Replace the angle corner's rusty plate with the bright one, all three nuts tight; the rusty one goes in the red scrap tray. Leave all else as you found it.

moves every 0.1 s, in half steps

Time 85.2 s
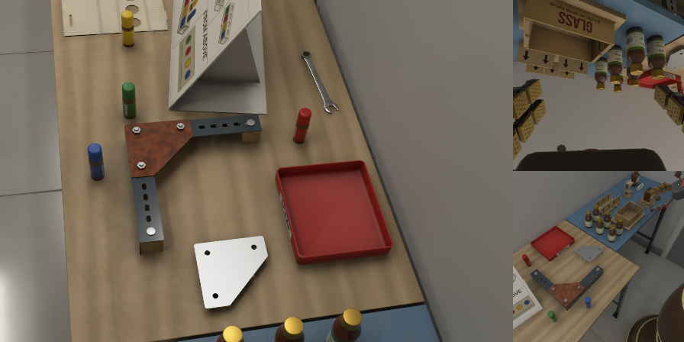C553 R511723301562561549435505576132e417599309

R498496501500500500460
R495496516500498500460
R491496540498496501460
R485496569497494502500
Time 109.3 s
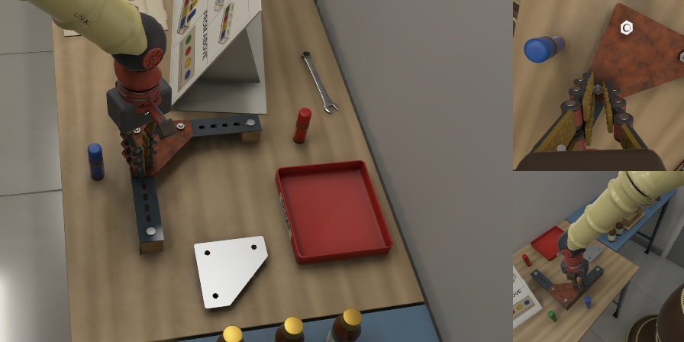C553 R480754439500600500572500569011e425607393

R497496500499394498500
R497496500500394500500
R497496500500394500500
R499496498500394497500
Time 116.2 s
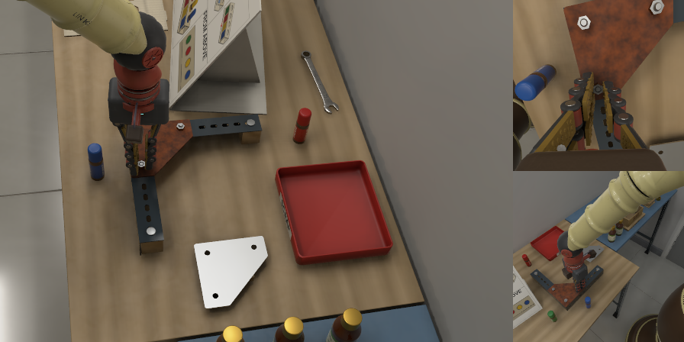C553 R480754439500600500599500516011e425607393

R499494498500394500500
R499494498499394498500
R499494498500394497500
R499494498500394497500
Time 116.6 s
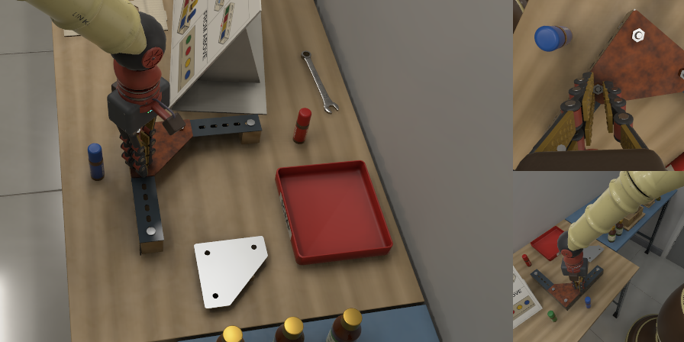C553 R480754439500600500556500583011e425607393

R499494498499394498500
R499494498499394498500
R499494498500394497500
R499494498500402497510
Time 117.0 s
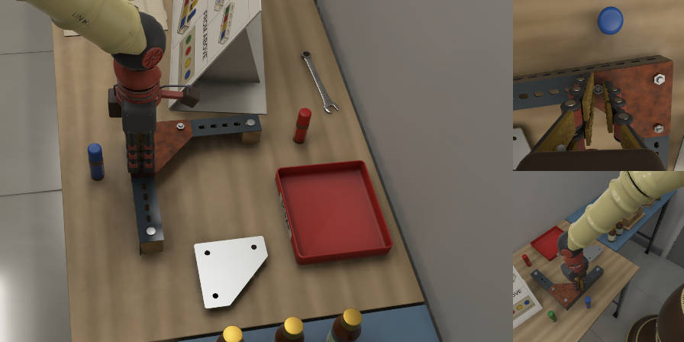C553 R480754439500600500479500598011e425607393

R499494498499440498509
R499496498499478498500
hold
hold
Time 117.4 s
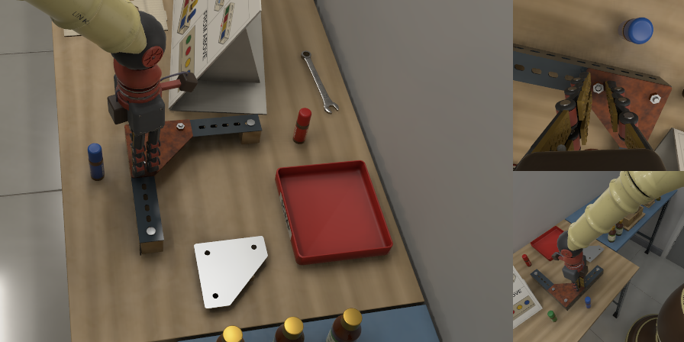C553 R481754440500600500453500588021e425607393

hold
R497496500500508500500
R499496498501546502500
R499496498503584500500
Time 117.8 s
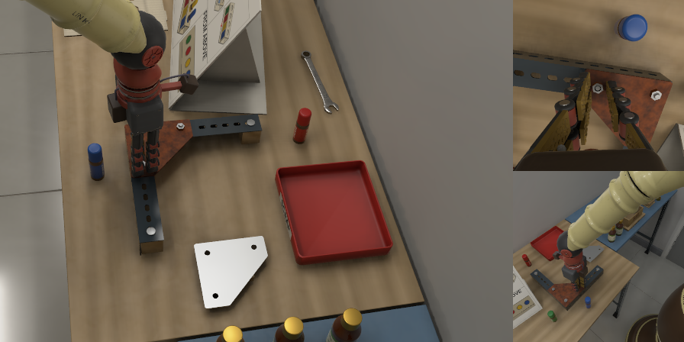C553 R481754440500600500467500594020e425607393

R498496497500602500500
R496496498500604500500
R497496500500604500500
R497496500501604502500
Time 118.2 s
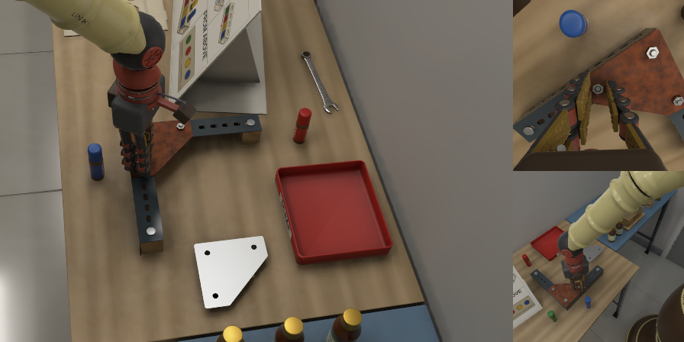C553 R480754440500600500543500590020e425607393

R499496498501606502500
R499496498500606500500
R499496498500604500500
R497496500500604500500
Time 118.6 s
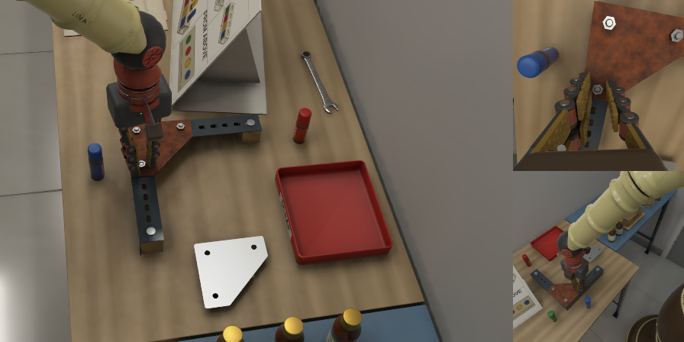C553 R481754440500600500595500532020e425607393

R498498497500604500500
R498498497501604502500
R499496498501606502500
R497496500500606500500
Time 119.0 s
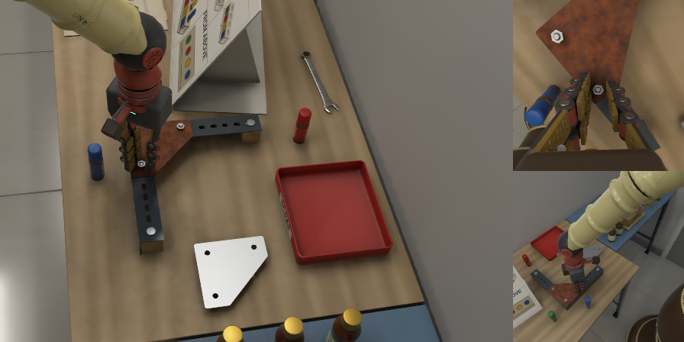C553 R481754439500600500593500464020e425608393

R497496500500604500500
R496496498500604500500
R499496498503606500500
R499496498503606500500
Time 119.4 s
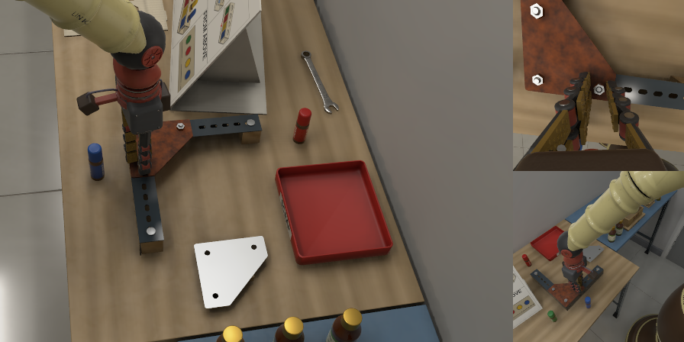C553 R480754440500600500539500408020e424608393

R498496497500604500500
R497496500500604500500
R497496500501604502500
R499496498501604502500
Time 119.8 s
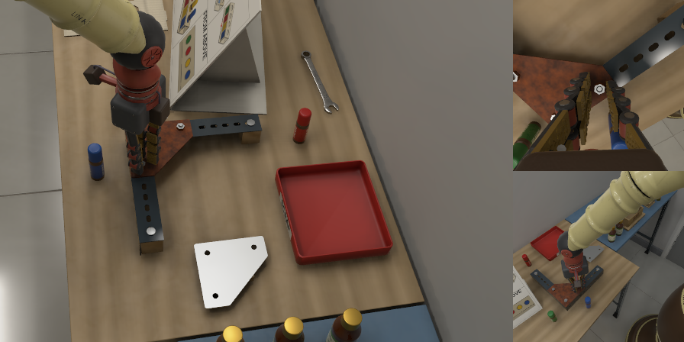C553 R480754440500600500452500412020e424608393

R499496498500606500500
R497496500500606500500
R496496498503604500500
R498496497503598500480
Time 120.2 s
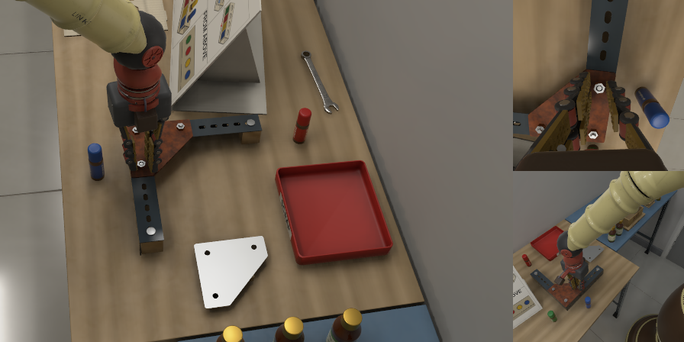C553 R481754440500600500407500463020e424608393

R499496498500566500500
R499496498500530500500
R497496500500510500500
hold
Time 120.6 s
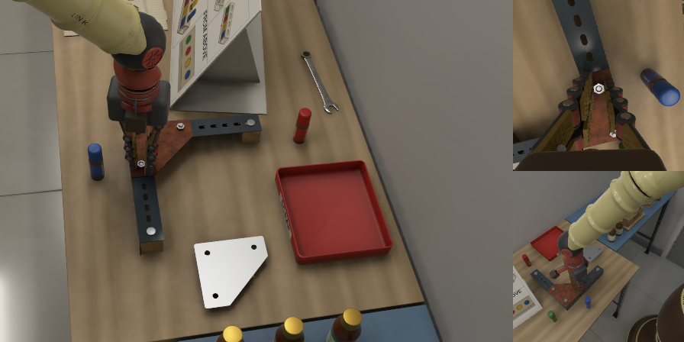C553 R480754439500600500400500505013e424608393

hold
R500496500
hold
hold
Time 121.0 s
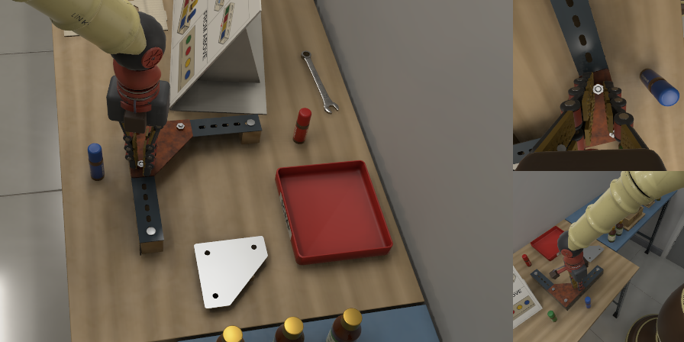C553 R480754439500600500400500505011e424608393

R500496500500456497500
R500496500500414497500
R500496500499398498500
R500496500499396498500
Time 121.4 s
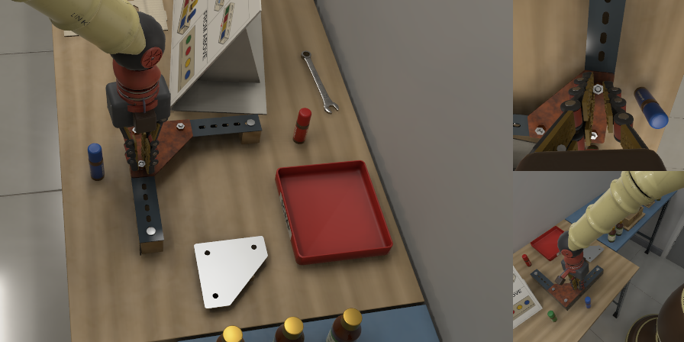C553 R480754439500600500410500456011e424608393

R500496500502396499500
R500496500502398499500
R500494500500398497500
R500494500500396497500
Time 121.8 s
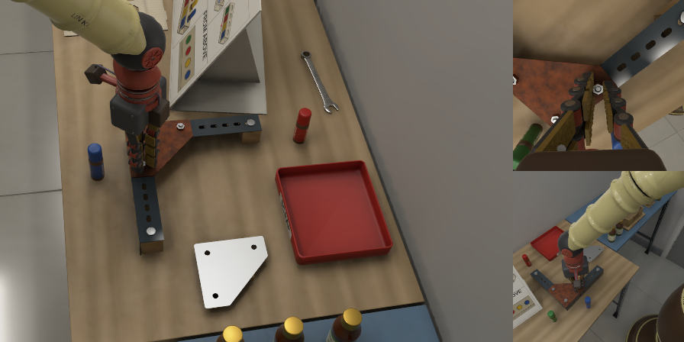C553 R480754439500600500467500406011e424608393

R500494500499396498500
R500494500499396498500
R498494501502396499500
R498494501502396499500
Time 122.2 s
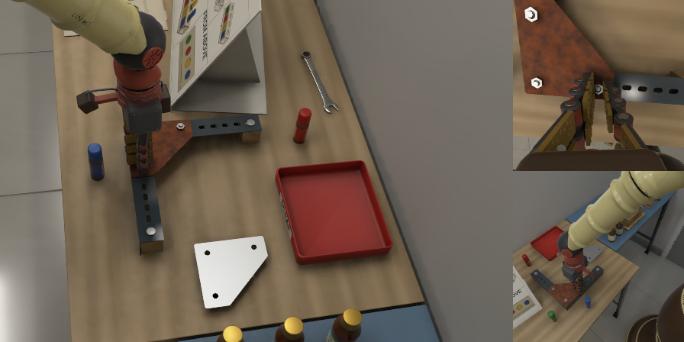C553 R480754439500600500543500410011e424608393

R498494501500396497500
R498494501500398497500
R498494501500398497500
R498494501500396500500
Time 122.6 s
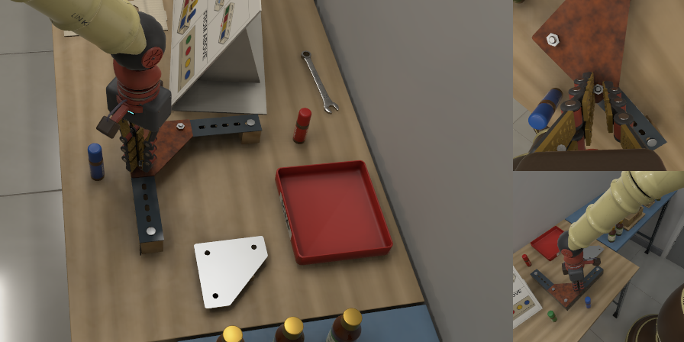C553 R480754439500600500594500465011e424608393

R498494501500396500500
R498494501500396497500
R497494500500396497500
R497494500500396497500
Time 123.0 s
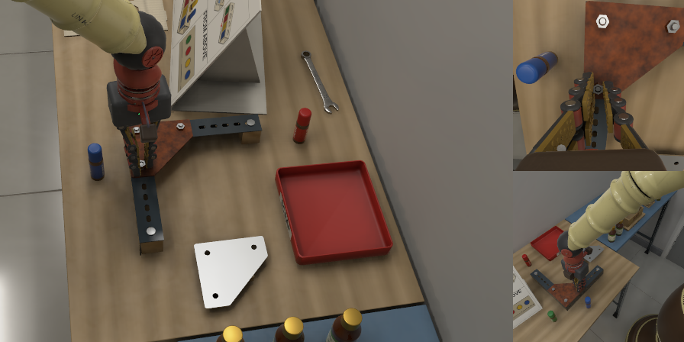C553 R480754439500600500591500541011e424608393

R497494500500398500500
R497494500500398500500
R497494500500398497500
R499496498500406497500
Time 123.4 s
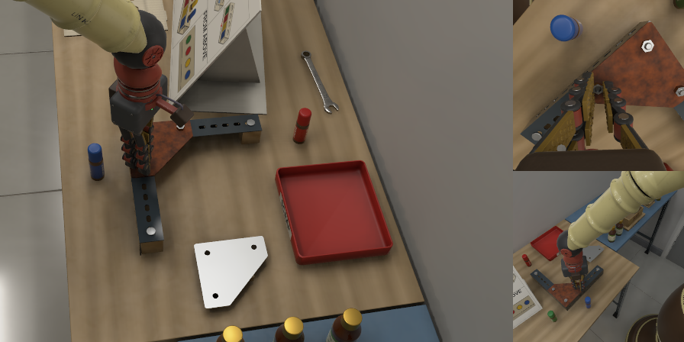C553 R480753440500600500536500593011e424608393

R499494498500440500500
R499492498
Re511490511
Re511490511
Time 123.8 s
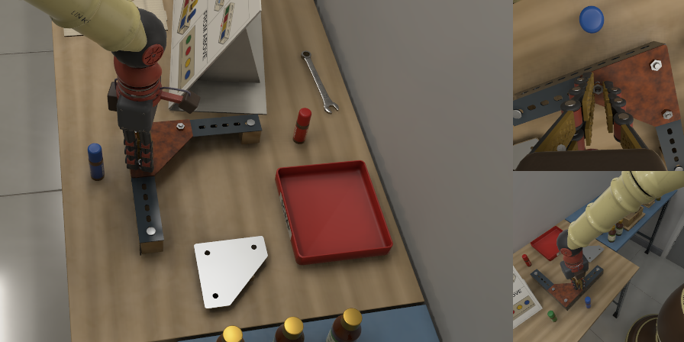C553 R481753440500600500511500599011e424607393

hold
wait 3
R496498498
hold
hold
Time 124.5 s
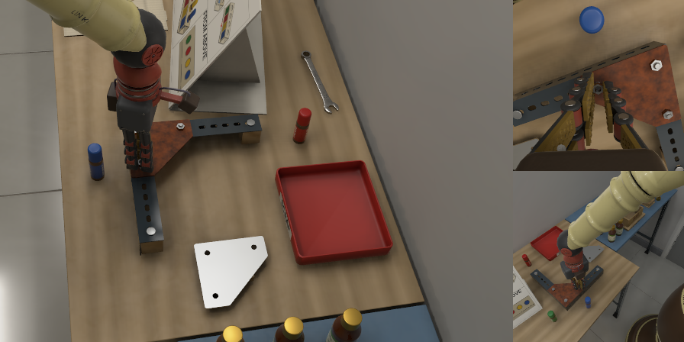C553 R480753440500600500511500599011e424607393

hold
R498488497
R496482495500506500500
R491478485500546500500
R484478469500588500500
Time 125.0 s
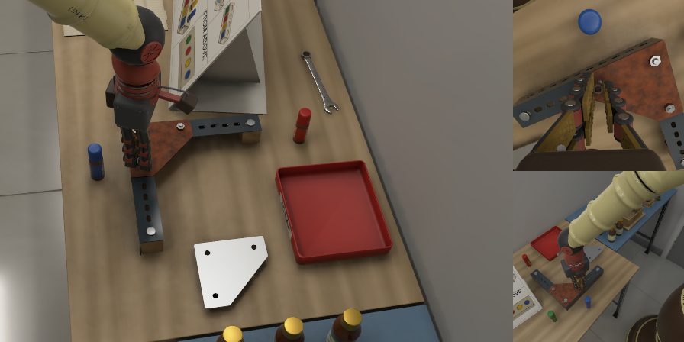C553 R480750438500600500526500597011e423605391

R475484448500606500500
R466492430500612500500
R463496422501614502500
R463500422501614502500
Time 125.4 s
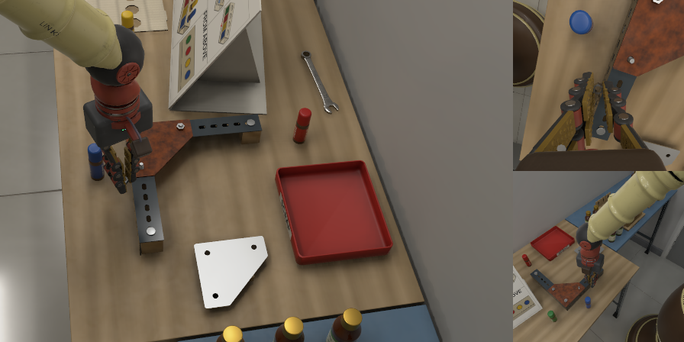C553 R475749427501600501583499555011e418599383

R465508426498614501500
R469520433498614501500
R480544457500610503500
R491564485500608503500
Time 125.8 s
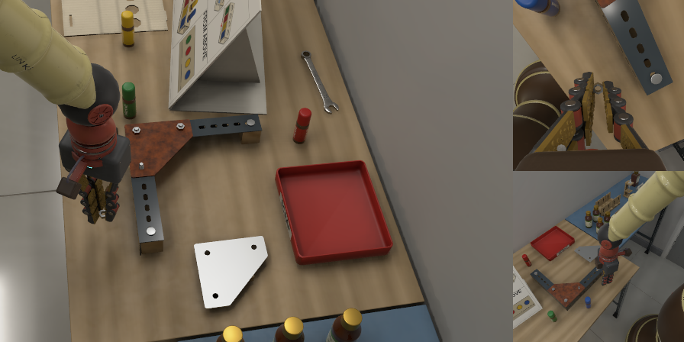C553 R468754411500600501593500463011e417598378

R498560497498606501500
R499542498500598500500
R496522498502560499500
R495512496502522499511
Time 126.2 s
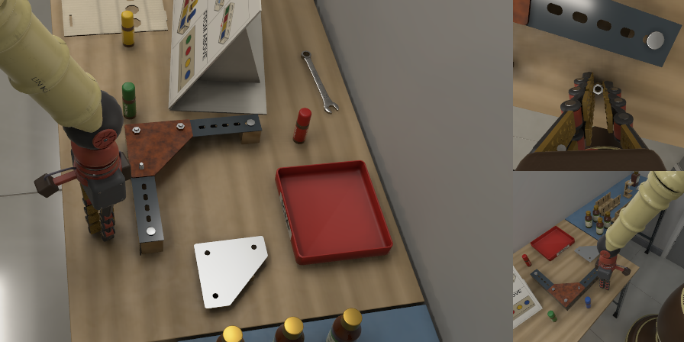C553 R468765411499600500552500415011e423605382

R499504498
hold
hold
hold
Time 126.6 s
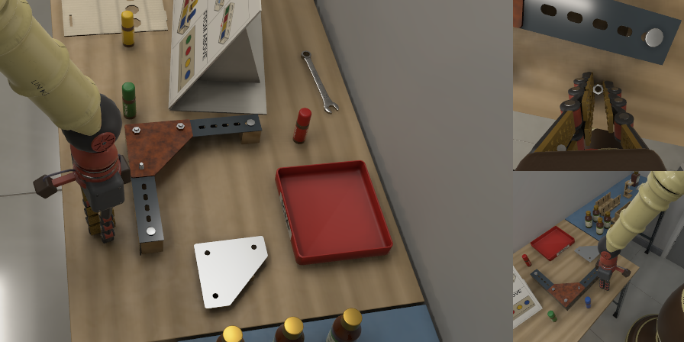C553 R468766411500600500549500413014e424605382

hold
hold
hold
hold
hold
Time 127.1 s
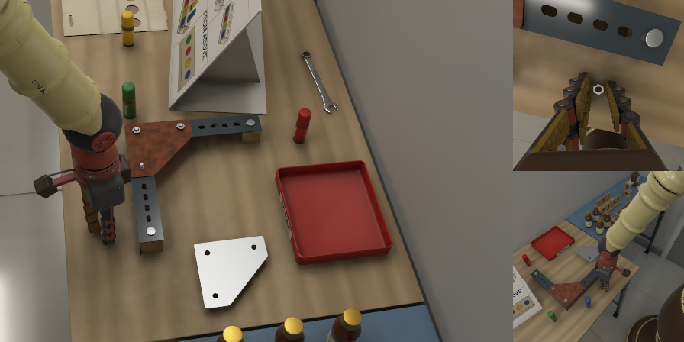C553 R468766411500600500549500413022e424605382

R496488498
R496474498500506500500
R499454498502536499500
R499438498500568500500
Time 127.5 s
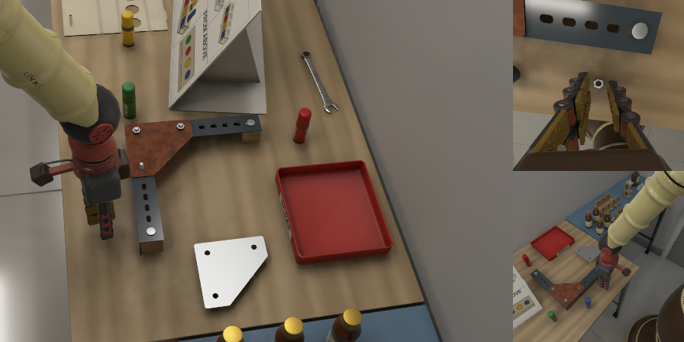C553 R468759411500600501531501405022e421602380

R497420500500582500500
R499410506500584500500
R506424534501580502500
R509450564500576503500
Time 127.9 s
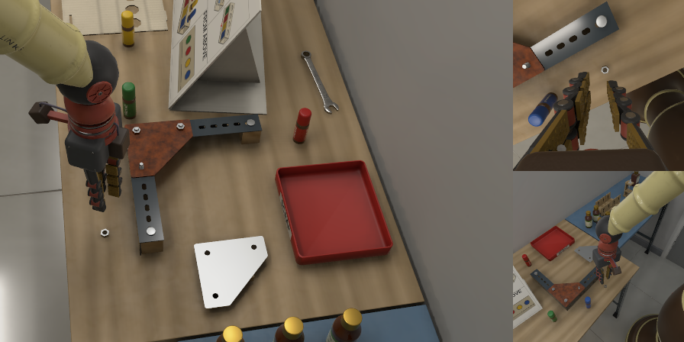C553 R468743416501600501470501404022e411594376

R516476589500572503500
R517492598501570502500
R517498598503572500500
R515496595503574500500
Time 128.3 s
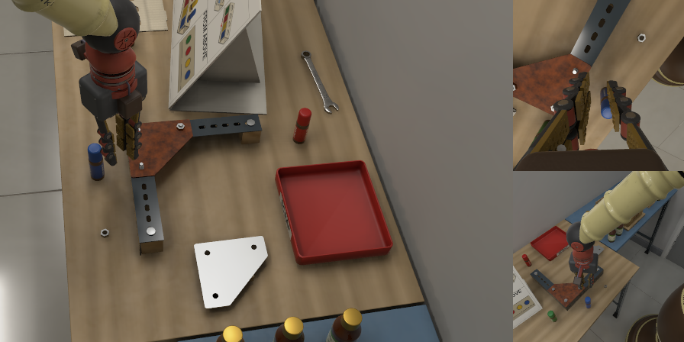C553 R473742437500600500425500434022e415598386

R515494595502574499500
R515498595502574499500
R512520581503576500500
R509542561503578500500
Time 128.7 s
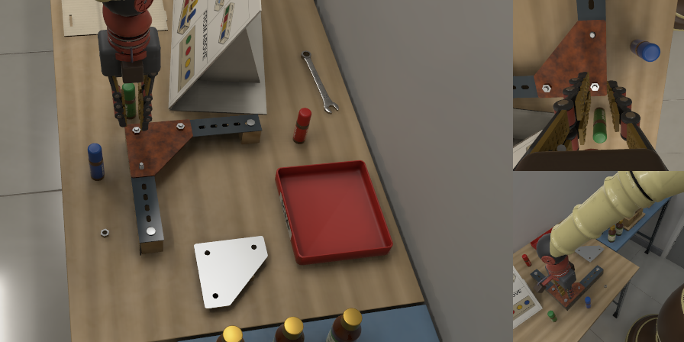C553 R476745456500600499401500485022e419605397

R503550530503582500500
R500542507504580499500
R498526497503550498500
R496514495
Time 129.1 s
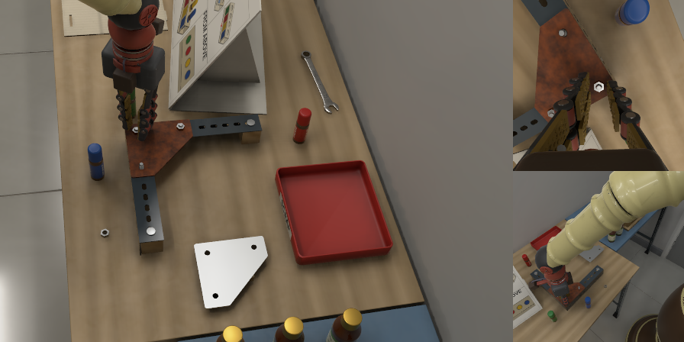C553 R476753459500600500405500530022e423611403

R497506500500502500500
R499506498500500500478
hold
hold
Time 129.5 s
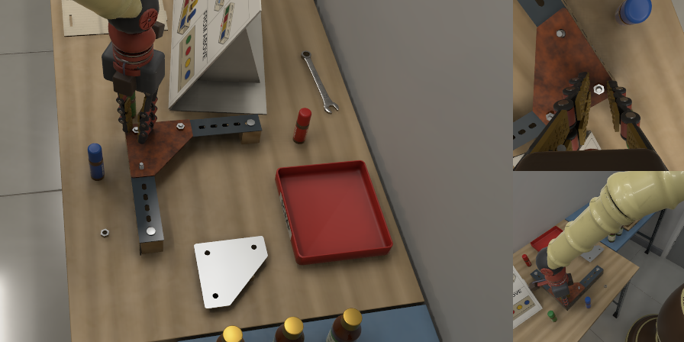C553 R476755459500600500405500531022e423612403

hold
hold
R497498500
hold
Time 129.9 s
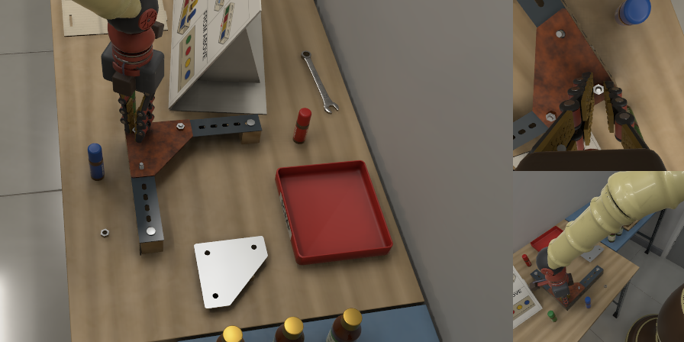C553 R476755459500600500405500531013e423612403

hold
hold
hold
R499496498500456500500
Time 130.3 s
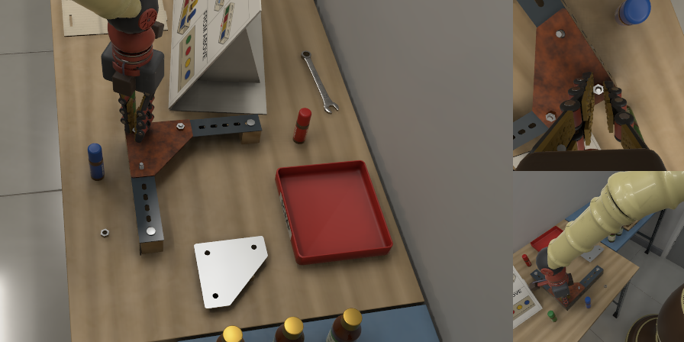C553 R476755459500600500404500526012e423612403

R499496498500412500500
R499496498500396497500
R499496498500394497500
R499496498500394497500
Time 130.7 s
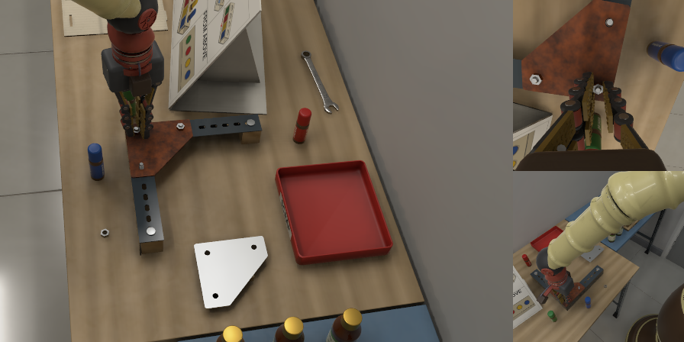C553 R476755459500600500413500450011e423612403

R499496498500394500500
R499496498500394500500
R499496498499394498500
R497496500500394497500
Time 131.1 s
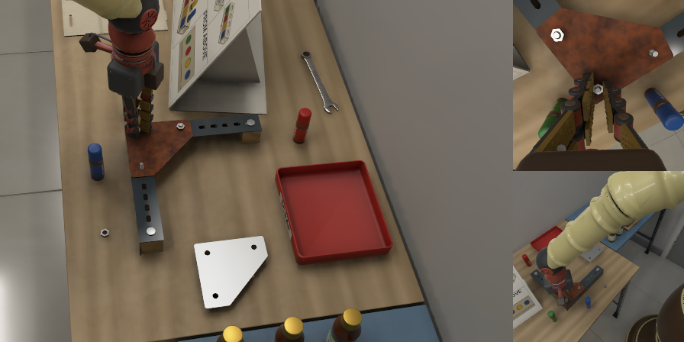C553 R476755459500600500476500403011e423612403

R497496500500394497500
R497496500500396500500
R497496500500396500500
R497496500499394498500
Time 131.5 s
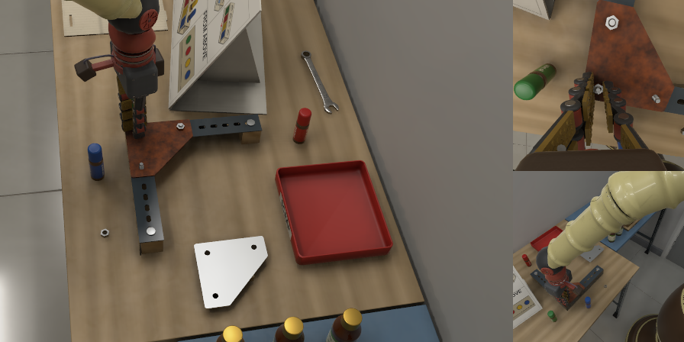C553 R476755459500600500552500415011e423612403

R497496500499394498500
R497496500499394498500
R497496500500394500500
R497496500500394500500
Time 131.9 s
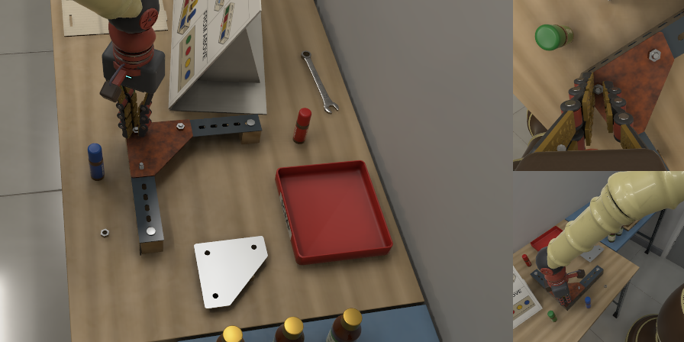C553 R476755459500600500598500479011e423612403

R497496500500396497500
R497498500500396497500
R497498500500394500500
R497498500500394500500
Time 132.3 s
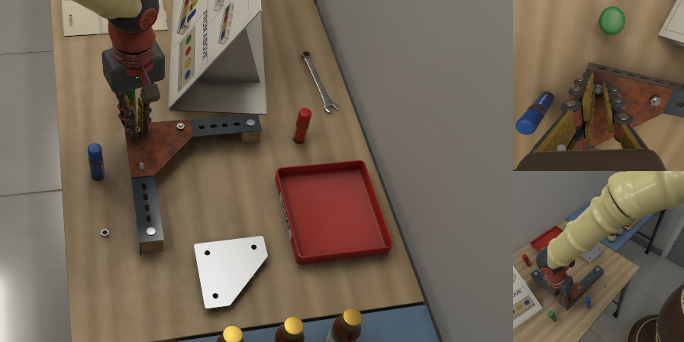C553 R476755459500600500583500556011e423613403

R497498500499394498500
R497498500499394498500
R499498498500396500500
R499498498502396499500
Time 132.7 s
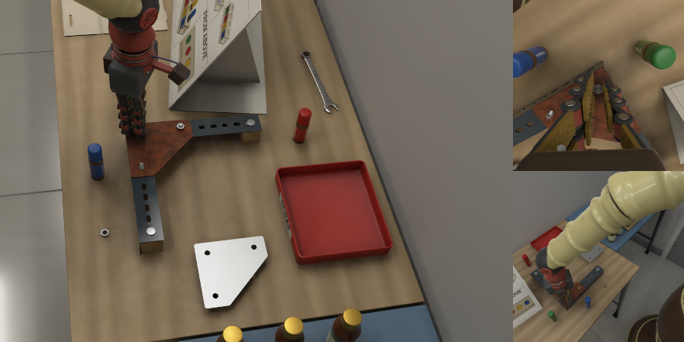C553 R476755459500600500518500598011e423613403

R499498498500394497500
R499498498500394497500
R499498498499402498510
R499498498499440498509
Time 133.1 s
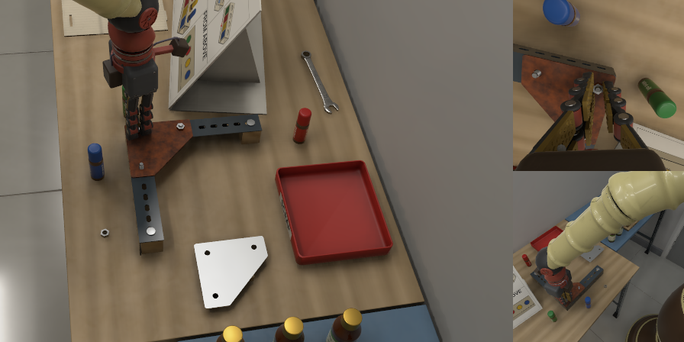C553 R476755459500600500447500585011e423613403

R499498498502478499500
hold
hold
hold
